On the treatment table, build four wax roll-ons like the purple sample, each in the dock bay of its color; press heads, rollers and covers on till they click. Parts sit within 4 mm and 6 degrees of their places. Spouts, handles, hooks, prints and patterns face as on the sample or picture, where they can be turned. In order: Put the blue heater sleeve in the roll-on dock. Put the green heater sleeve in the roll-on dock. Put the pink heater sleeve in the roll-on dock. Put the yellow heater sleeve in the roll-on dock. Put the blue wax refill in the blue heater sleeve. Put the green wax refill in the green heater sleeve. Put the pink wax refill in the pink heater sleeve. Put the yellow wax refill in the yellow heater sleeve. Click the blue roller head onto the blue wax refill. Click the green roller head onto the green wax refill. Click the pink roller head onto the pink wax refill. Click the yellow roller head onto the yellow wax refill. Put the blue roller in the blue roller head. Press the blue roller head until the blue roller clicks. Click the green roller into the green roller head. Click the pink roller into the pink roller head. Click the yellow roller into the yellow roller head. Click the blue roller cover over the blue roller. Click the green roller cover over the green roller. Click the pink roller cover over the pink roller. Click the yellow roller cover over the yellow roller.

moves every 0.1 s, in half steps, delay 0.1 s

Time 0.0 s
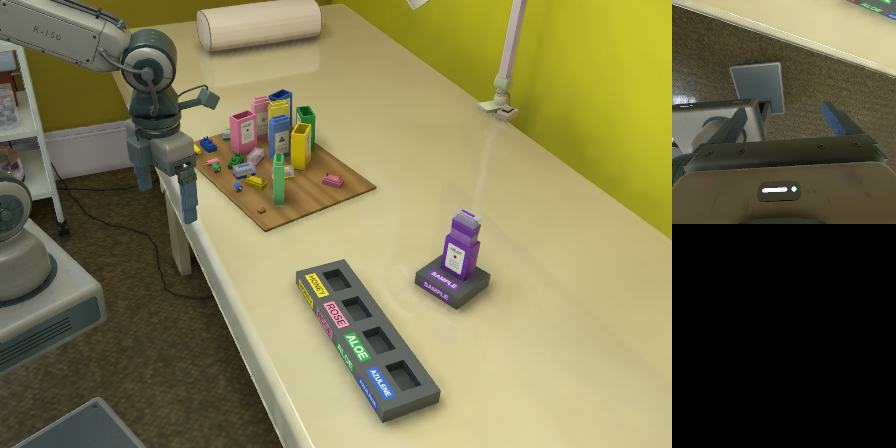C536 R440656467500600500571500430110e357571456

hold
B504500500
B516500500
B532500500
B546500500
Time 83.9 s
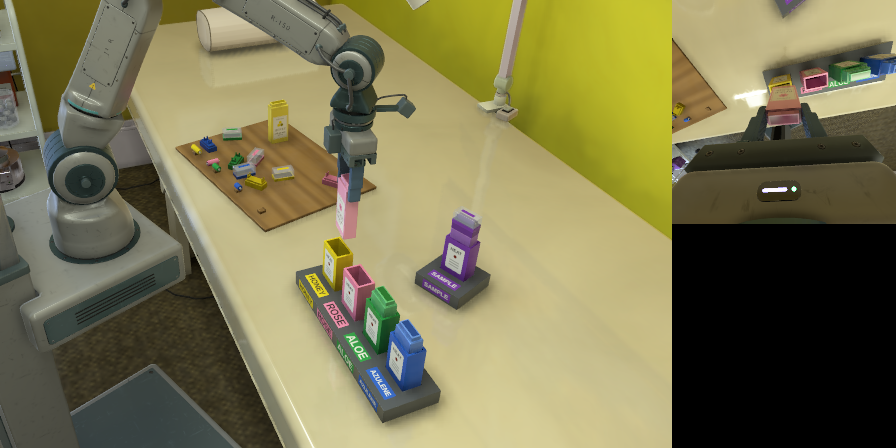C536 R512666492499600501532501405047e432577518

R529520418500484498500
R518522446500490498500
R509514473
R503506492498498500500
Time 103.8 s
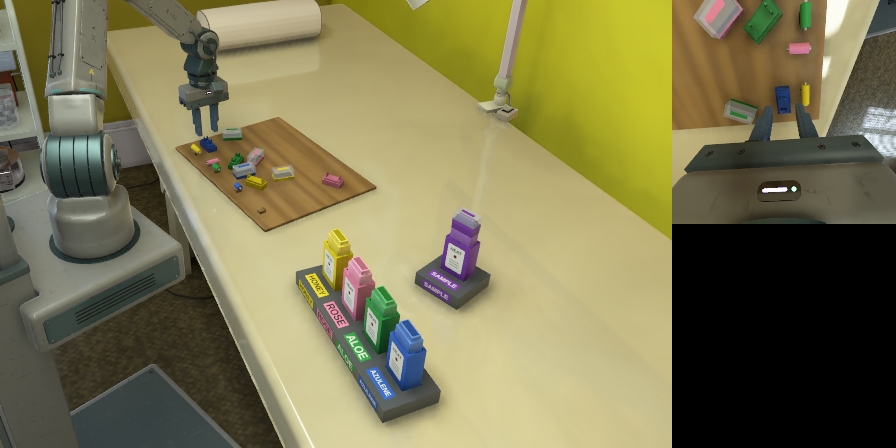C536 R427712626500600500420500440032e386596574

R502548502
R500544500
R500530498
R500516500
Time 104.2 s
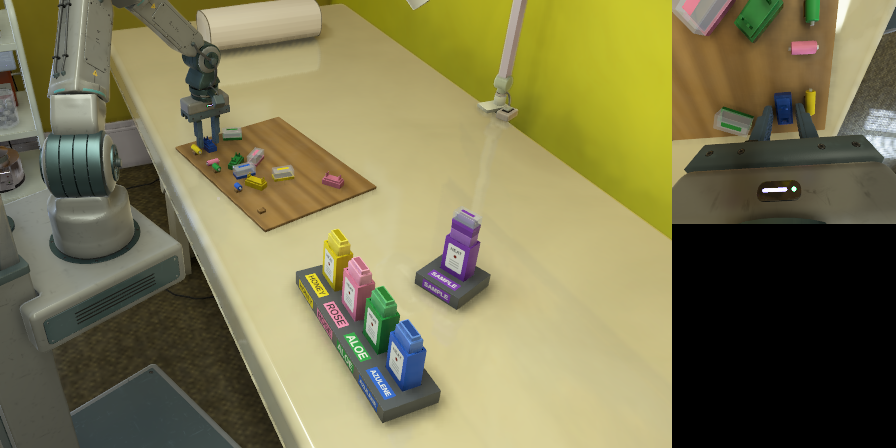C536 R427721626500600499420500440032e388600578

R500506500
hold
hold
R502500500500500500484
hold
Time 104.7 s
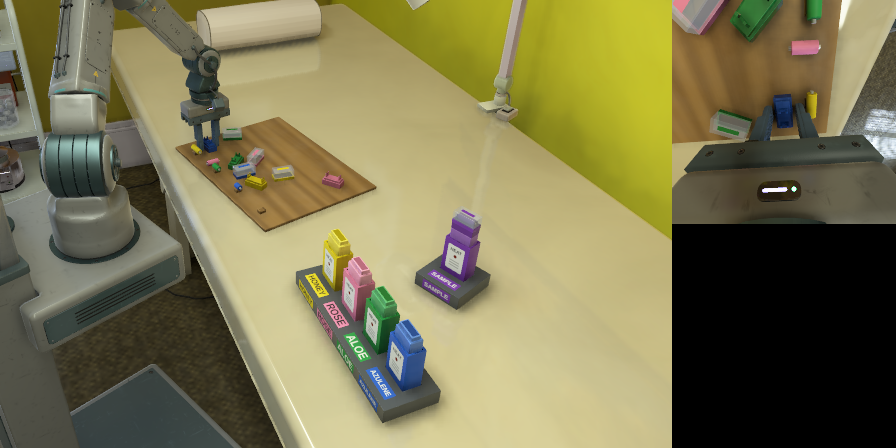C536 R427723626500600499420500440032e388601579

hold
hold
hold
R500500500500500500493
R500500500500500500504
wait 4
R502476496
R505454489
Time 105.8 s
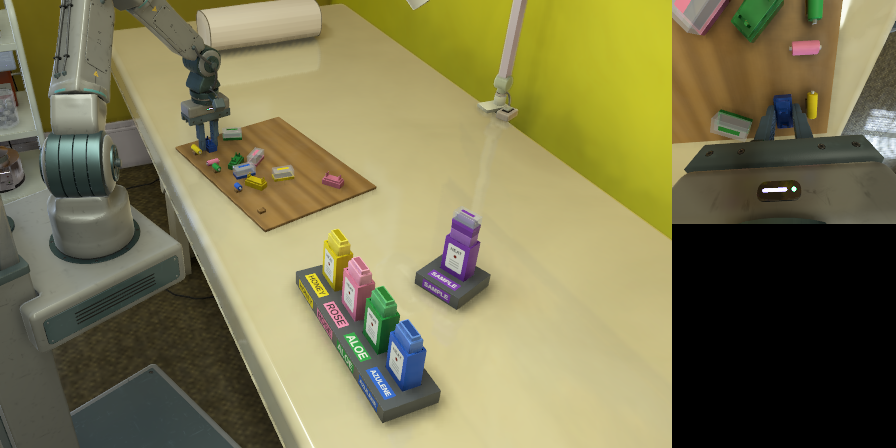C536 R427723627500600499420500440023e388601579

R520438464
R539442433e511450449
R553450414500502502500e520450444
R556462405
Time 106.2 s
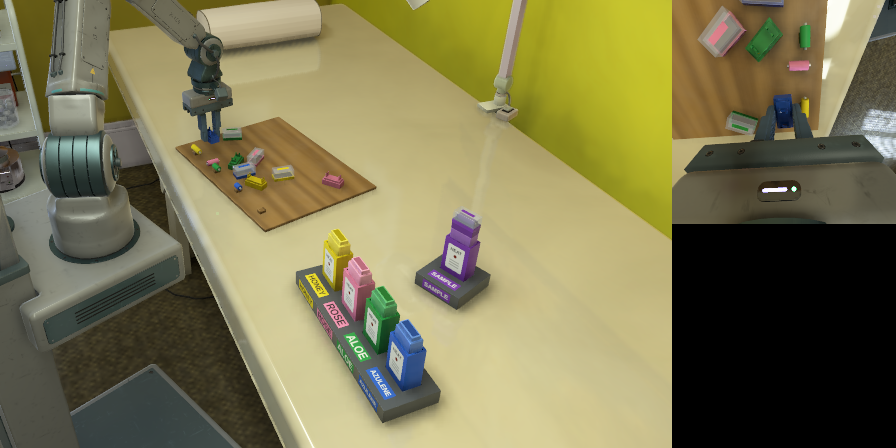C536 R431712620500600500420500440023e389593571

R558466403500504500500
R558468401
R558468401498504500500
R558468403498504500500
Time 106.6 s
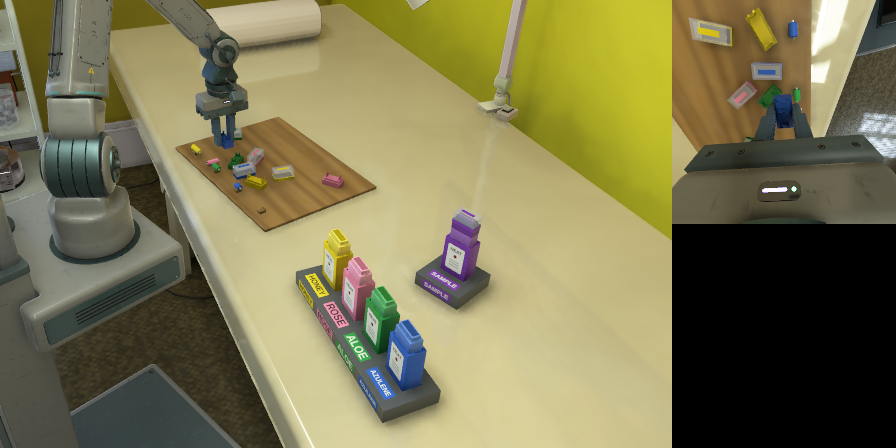C536 R443704600500600501419500442023e395584559

R556468403
R556468403500504498500
R558468403
R558470403498504500500
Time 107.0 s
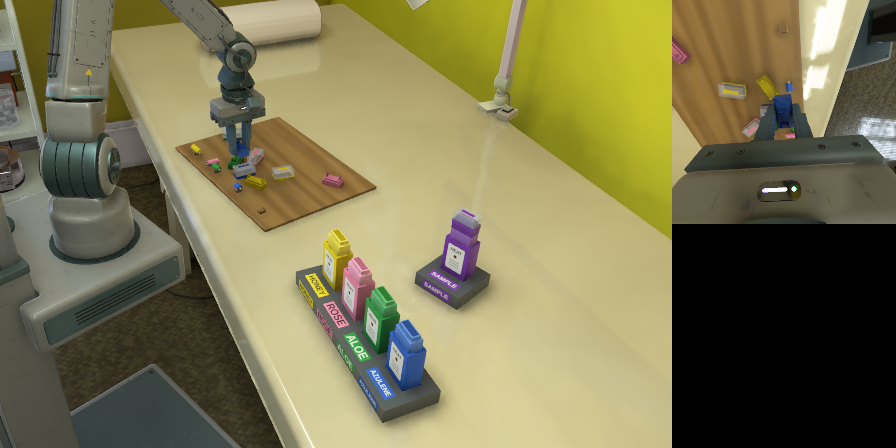C536 R454698579500600500417500444023e400577547

R558472401498504500500
R558472401500504500500
R558472401500504500500
R558474401
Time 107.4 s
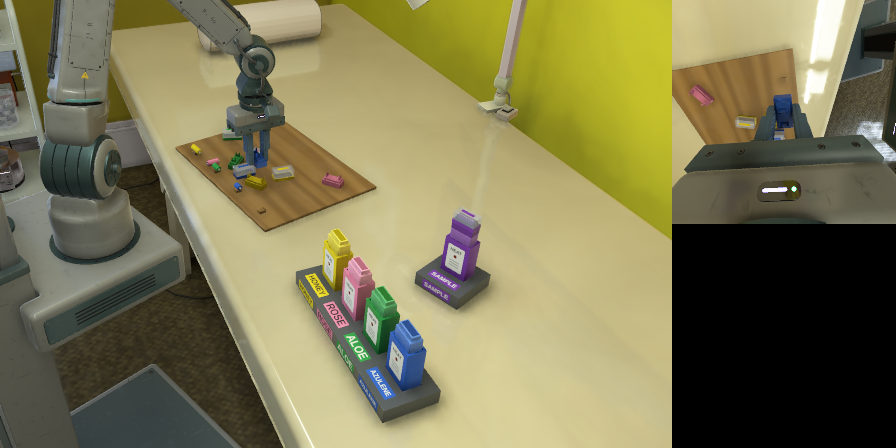C536 R466692559500600500416500446023e405574536

R558478401498504500500
R558478401
R558480401498504500500
R560480401500504498500
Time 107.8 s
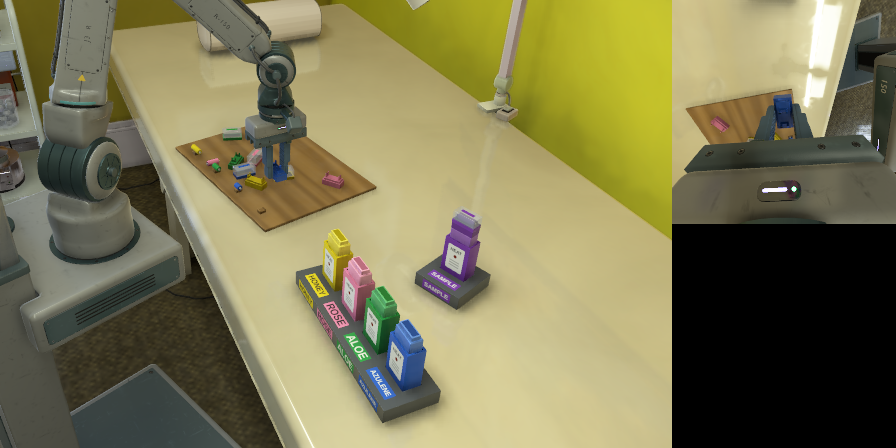C536 R478687539499600500415500448023e410573530

R560482401500504498500e541508504
R557482399
R557486399498504500500
R557488399
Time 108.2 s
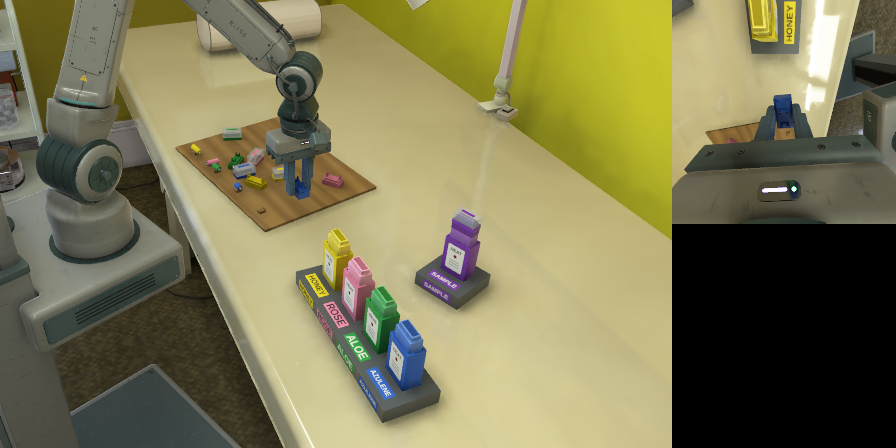C536 R488683521500600500413500450023e418574530

R560488401500504500500
R560488401
R559490399500504498500
R557492399498504498500
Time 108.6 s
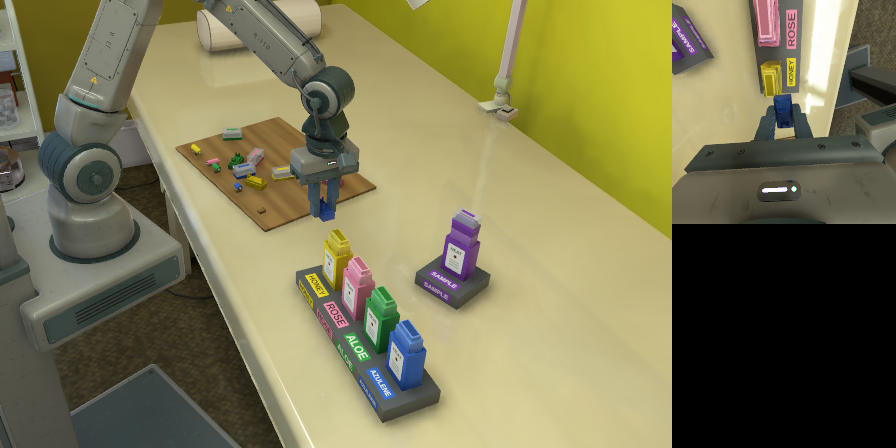C536 R502680497499600500412500452023e432579528

R557494399498504500500
R560494401500504500500
R559494399
R557494399500504498500
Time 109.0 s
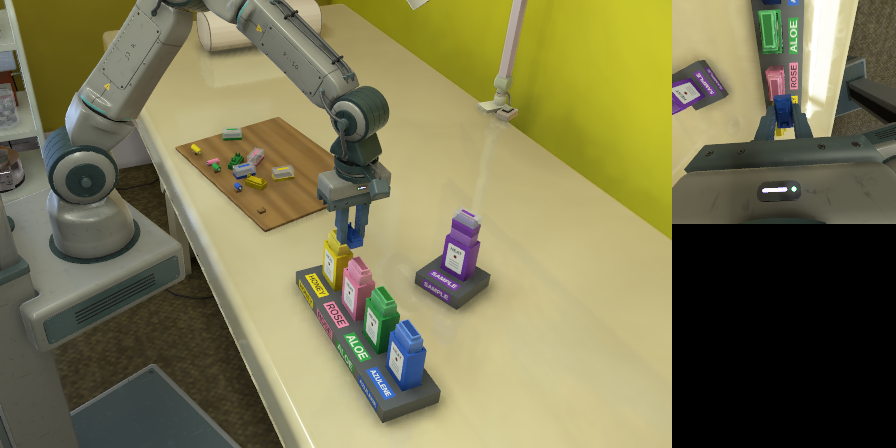C536 R514679476499600500411499455023e447586522

R557494399
R560494401498504500500e566558443
R560496401e563564435
R556498405e555564428
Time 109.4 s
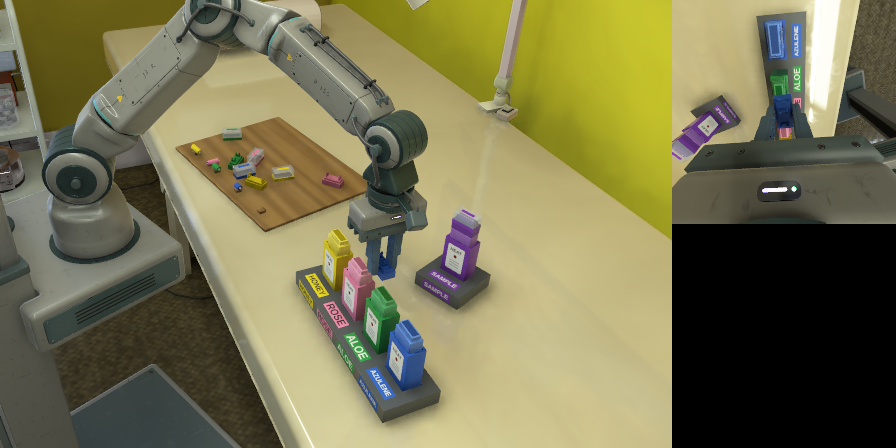C536 R526678455499600500410499457023e461597510

R542508423500502498500
R529516449
R516512476
hold
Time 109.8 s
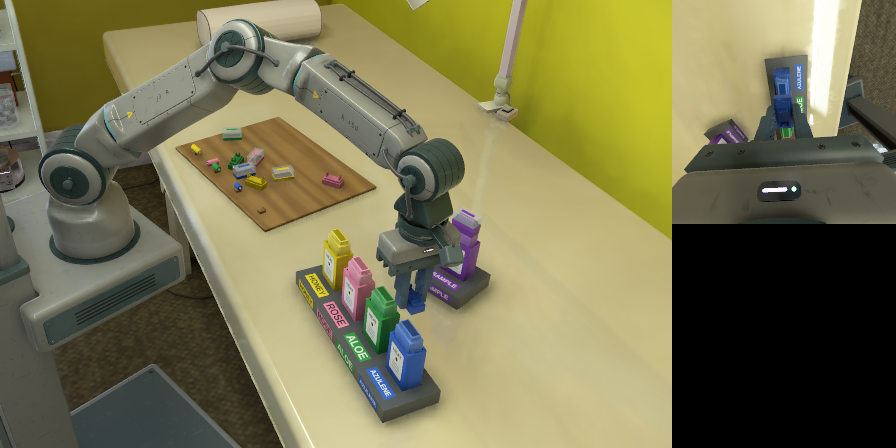C536 R535679439499600500409499458023e470608497

hold
hold
hold
R500500500
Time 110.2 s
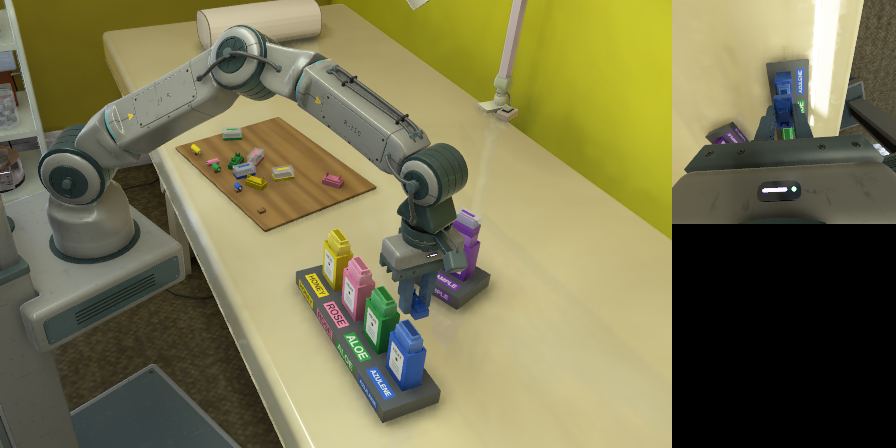C536 R536680438500600500409500458023e471609496

R500510500
R500528500
R500540500
R500540500
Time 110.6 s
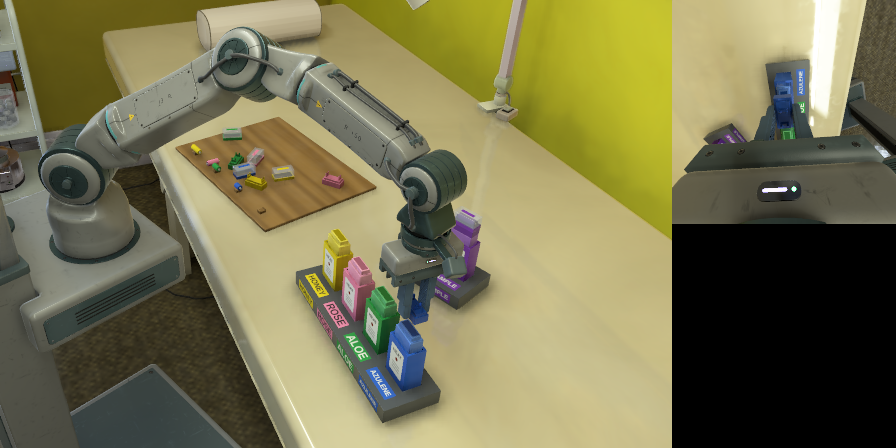C536 R536682438500600500409500458023e471609496

R498532500
R498526500
R500522500
R502520500
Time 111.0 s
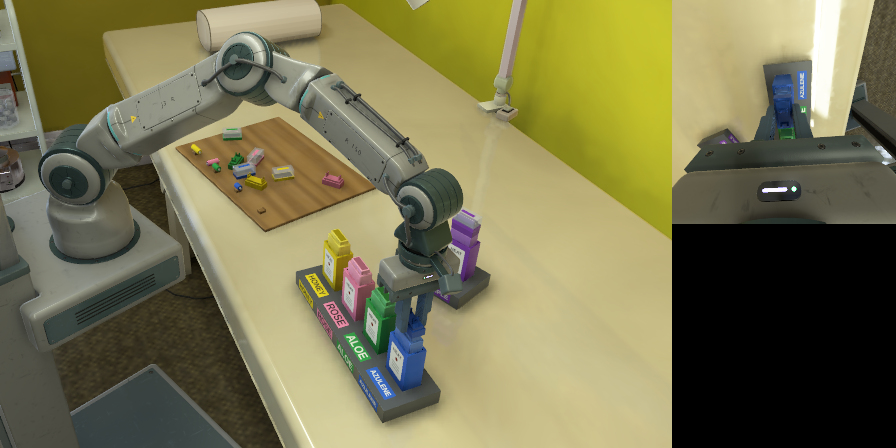C536 R536690438500600500409500458023e472611497

R500522500
R500528500
R500536500
R500542500
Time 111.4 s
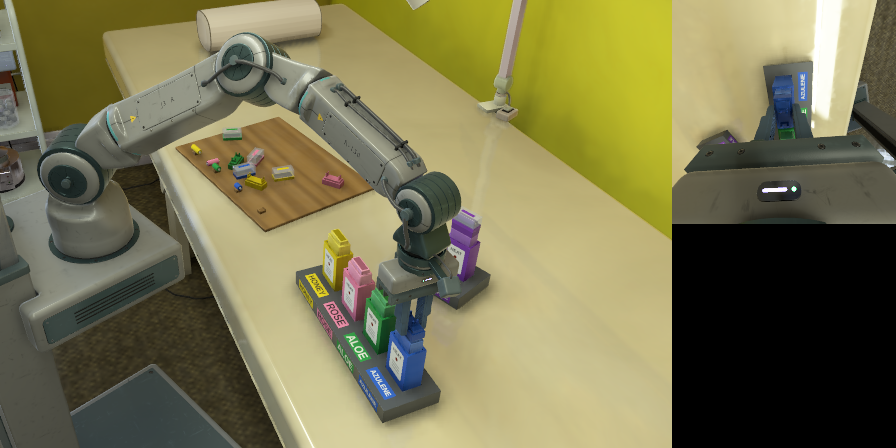C536 R536691438501600499409500458023e473612497

R500542500
hold
R500526500
R500510500
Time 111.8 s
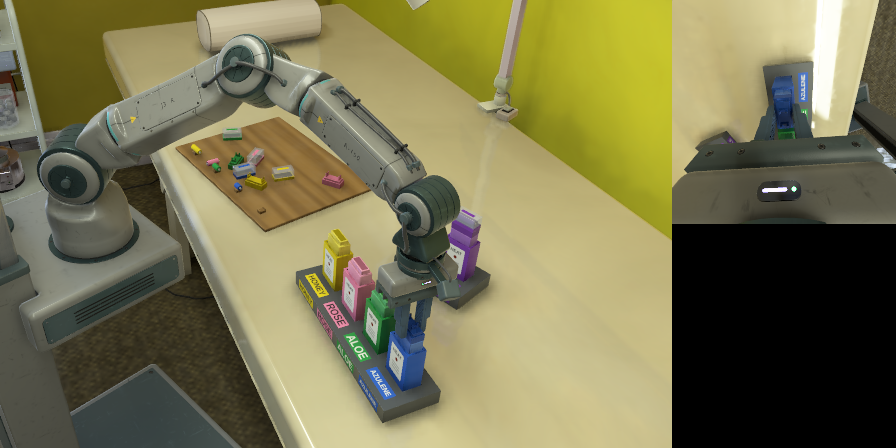C536 R536692438501600499409500458023e473612496

R500502502
R500502502
hold
hold
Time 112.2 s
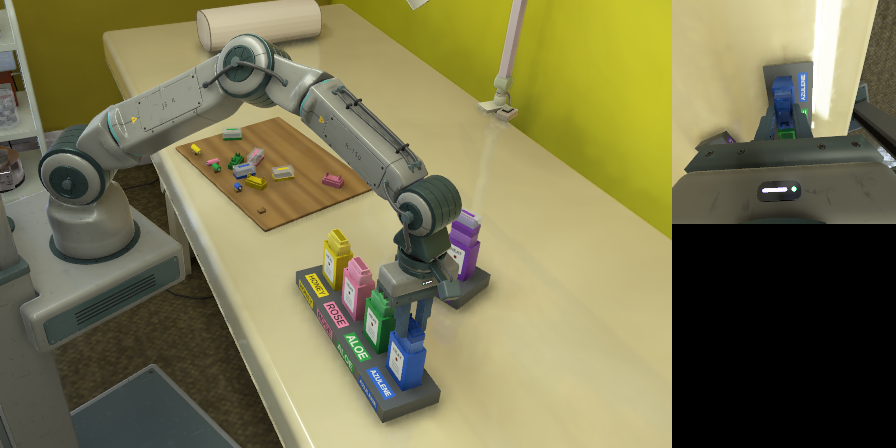C536 R536692438500600499409500458023e473612497

R500502500502500500517
hold
hold
hold
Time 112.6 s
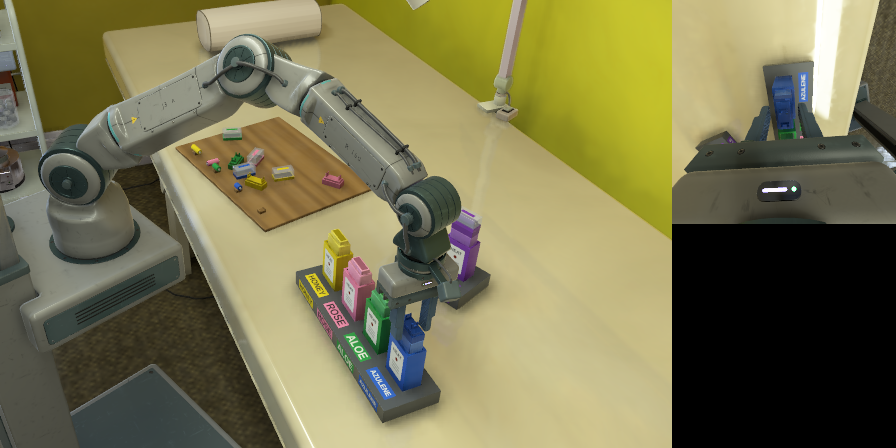C536 R536692438500600500409500458040e473612496

R500486500
R500462500
R492442515
R476436543500496500500
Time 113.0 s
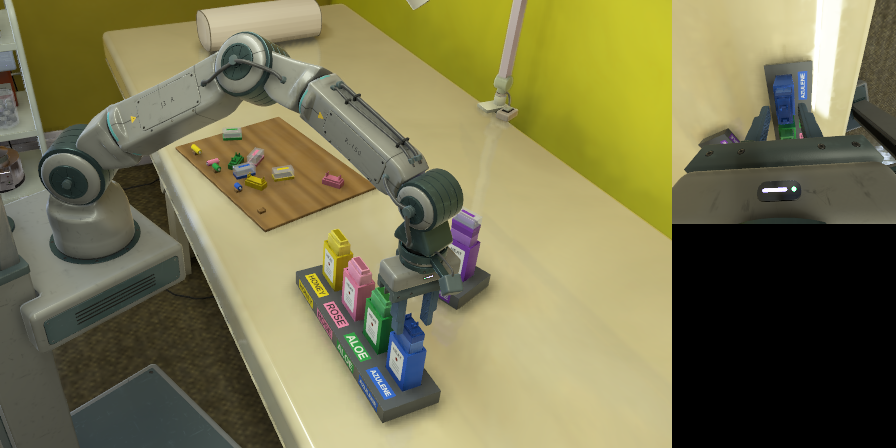C536 R536688438500600500409500458040e472611496

R462450573500492500500e461442563
R452476592500488500500
R446498600500486502500
R445506603500484502500
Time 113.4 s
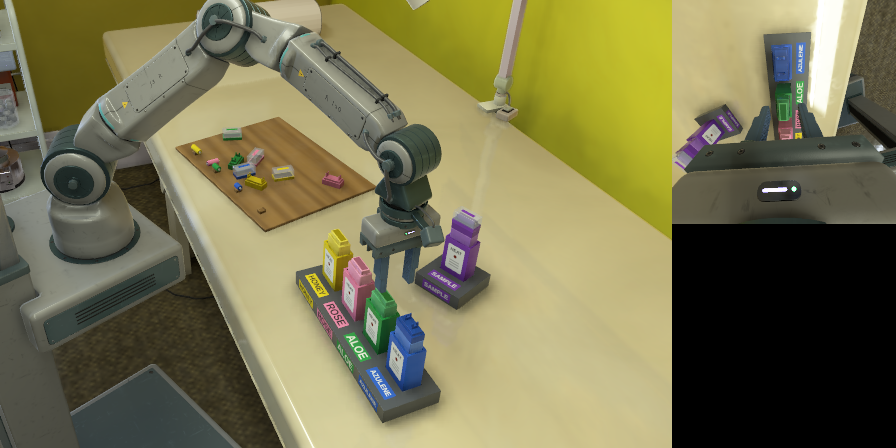C536 R528680454501600500412501453040e464600507

R445506603500484500500
R445506603500484500500
R445506603500484502500
R445506603500484502500
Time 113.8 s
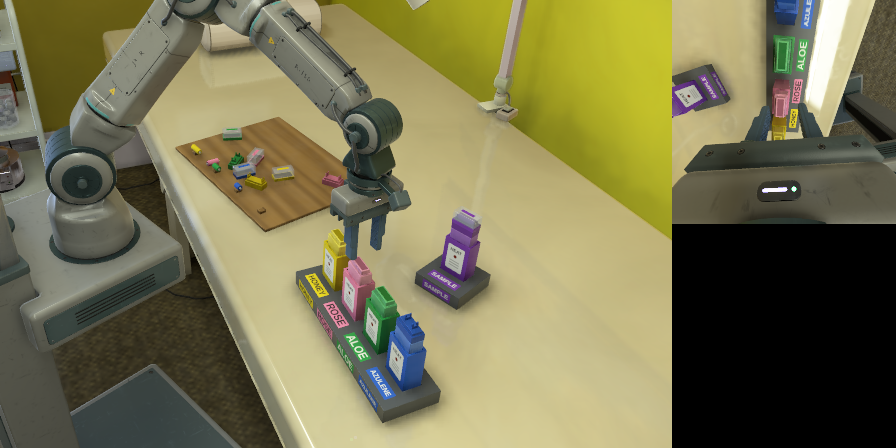C536 R516681475501600500418500443040e451589519

R445506603500484502500
R445508603500484500500
R447510602500484500500e437474527
R447512602502484500500
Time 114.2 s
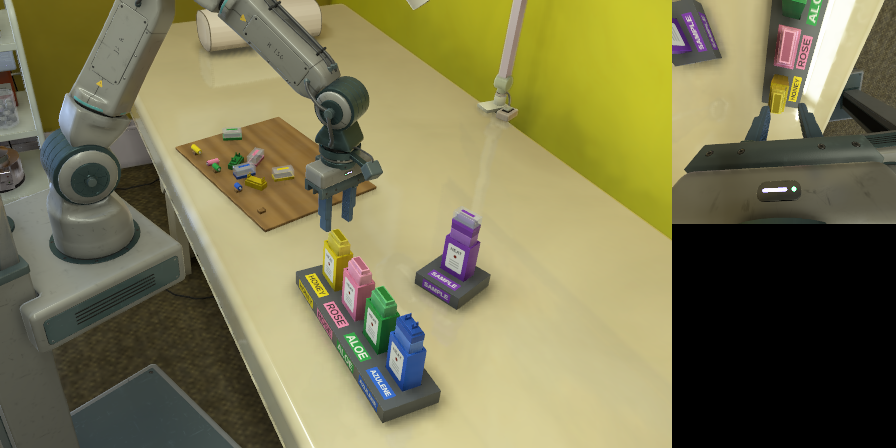C536 R505682496500600499425500434040e436581526

R447514602502484502500
R445514603500484502500
R445516603500484500516
R445518603500484500500
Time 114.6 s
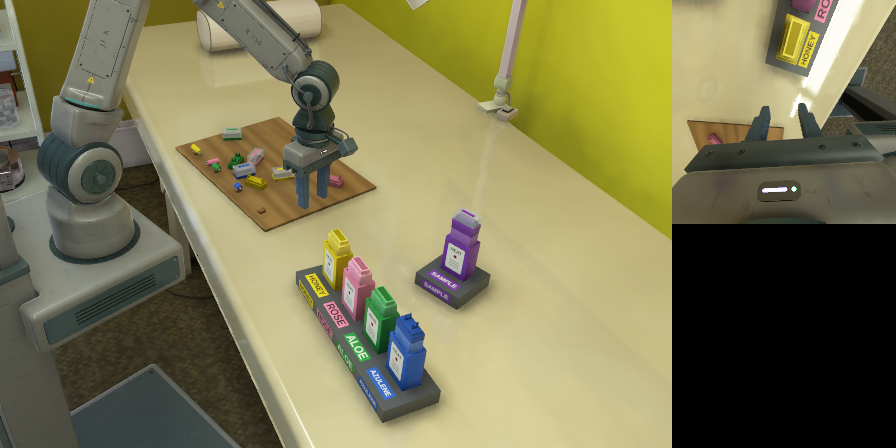C536 R494685518500600500434500425040e424576530

R446520600500484500500
R449520602500484502500
R447522602502484502500
R446524600502484500500
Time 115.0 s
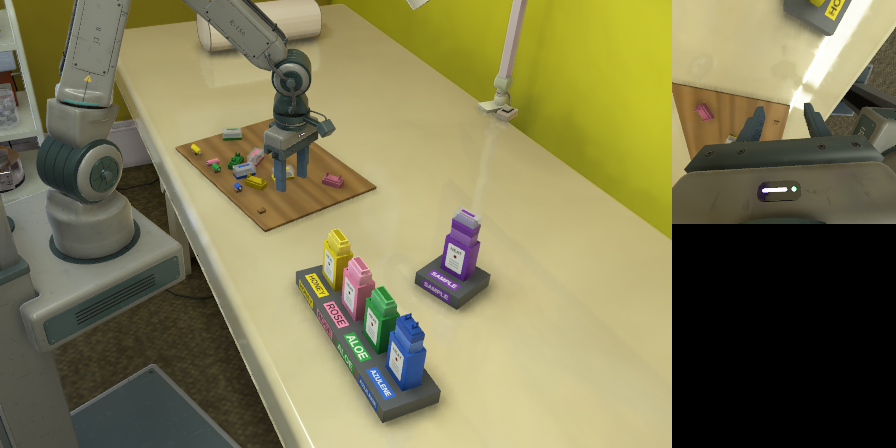C536 R483689539500600499443499418056e416574532

R446526600500484500500
R446526600500484500500
R446528600500484500500
R446530600502484500500e483514548
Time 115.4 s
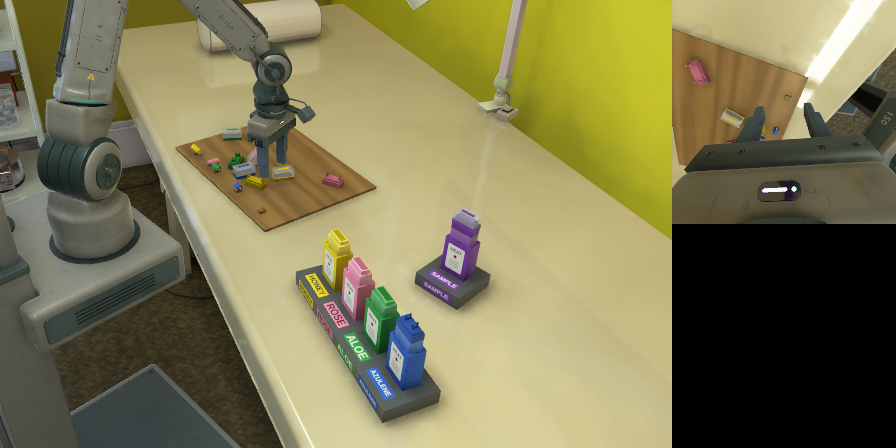C536 R472695560500600499452500412056e412575538

R446530600502484502500e482518552
R446530600500484502500e484520552
R446530600500484500500e483522550
R446530600502484500500e484524552
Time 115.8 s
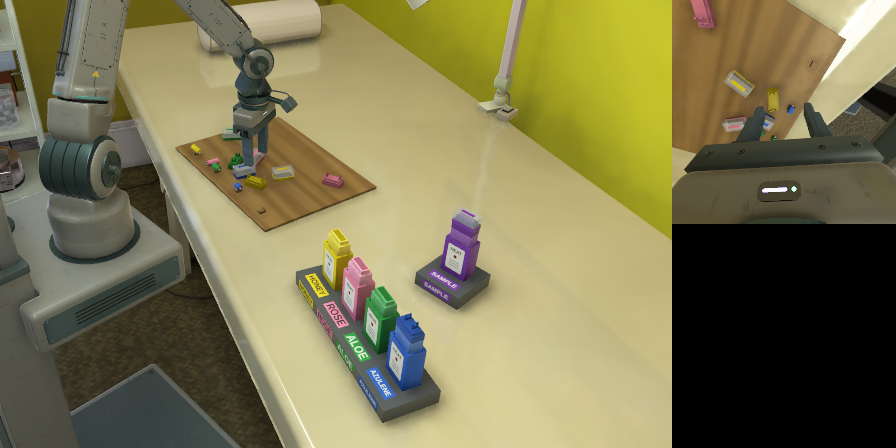C536 R461701580500600499463499407056e408579548

R446530600502484500500
R448532598500486500500
R455534583500490500500
R466536562502494500500
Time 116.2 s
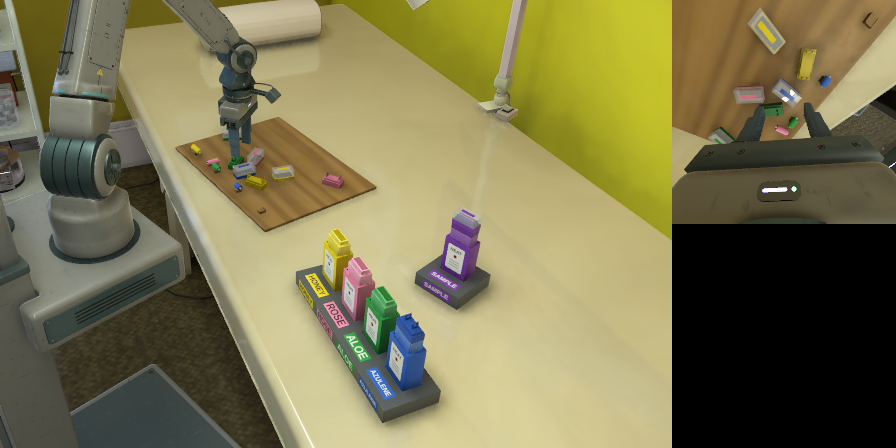C536 R450708601500600499473499404056e404585560

R484526534
R493514513
hold
hold
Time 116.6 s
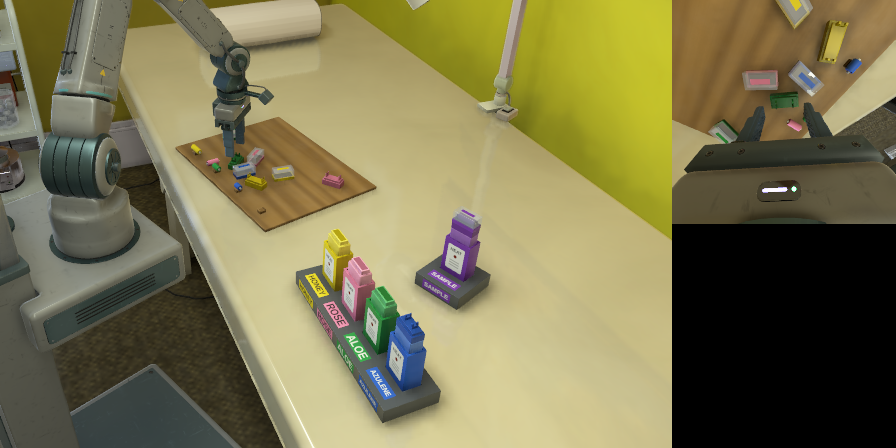C536 R447712607500600500474500403056e403589566

hold
R502510500500498500497
R502522498
R502532498
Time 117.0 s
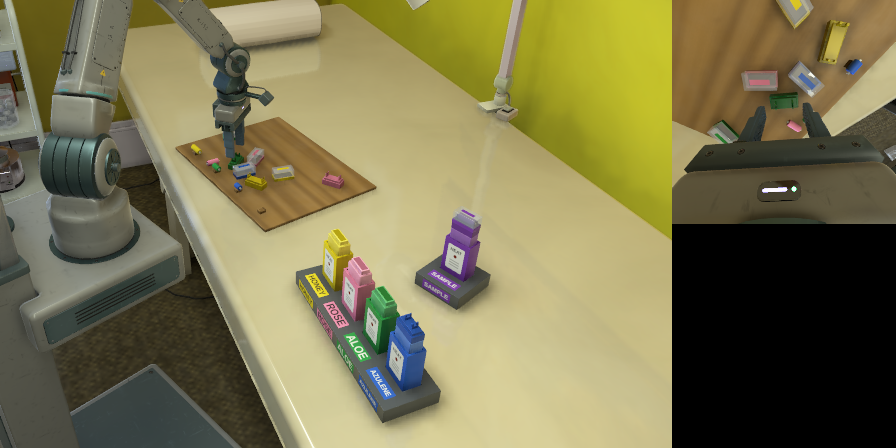C536 R447714607500600500475500403053e403589566

R502532500
R502530500
R500528500
R500522498
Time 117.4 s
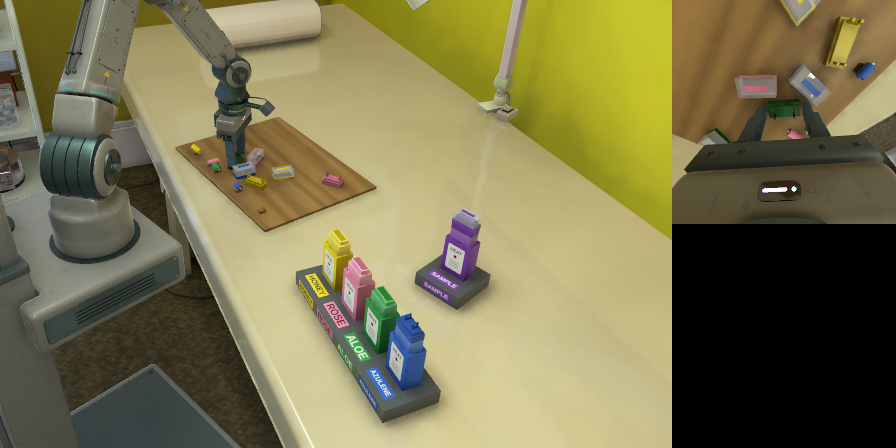C536 R447720607500600500475500403053e406592569

R500514500
hold
hold
R500500500500500502487
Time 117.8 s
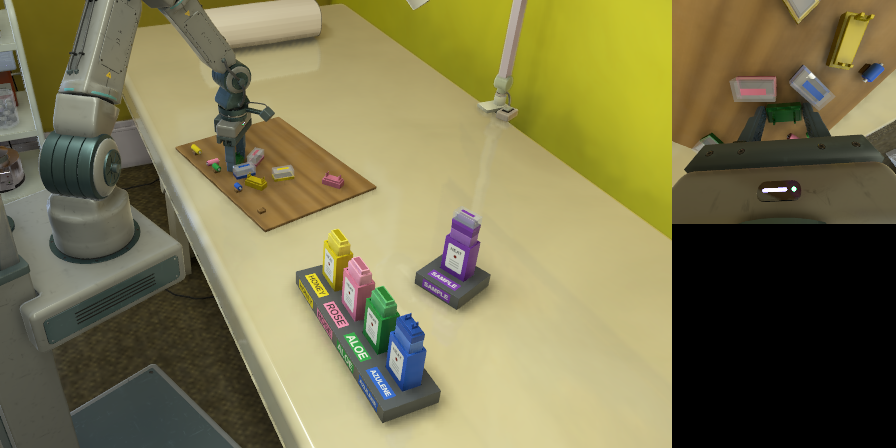C536 R447723607500600500475500403053e407594571

hold
R500500498500500500500
hold
R500500500500500500493
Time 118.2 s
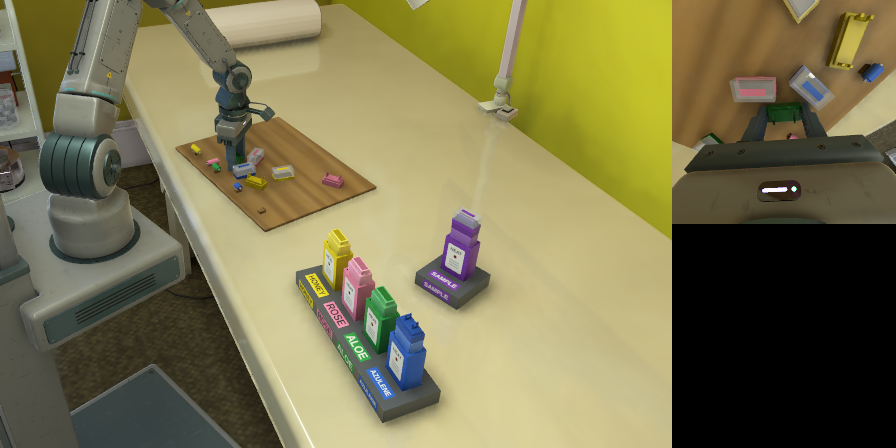C536 R447723607500600500475500403047e407594571

hold
hold
hold
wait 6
R498478500
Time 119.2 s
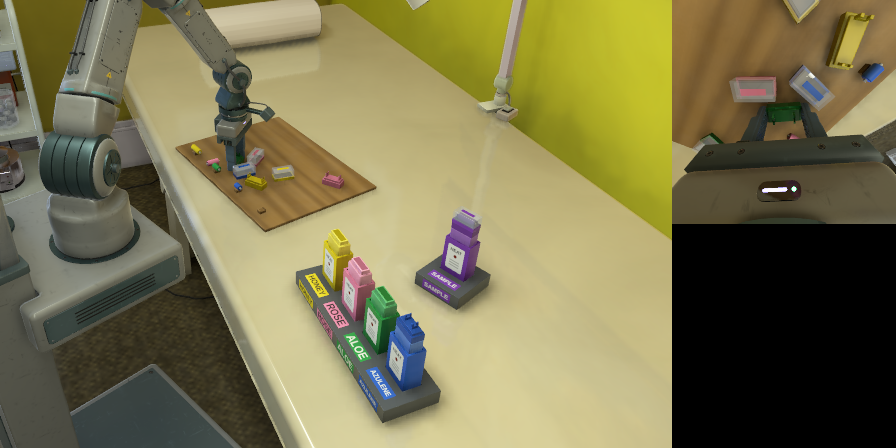C536 R447723607500600500475500403047e407594571

R500452498
R507422487
R515410472500498500500
R529416449498494500500
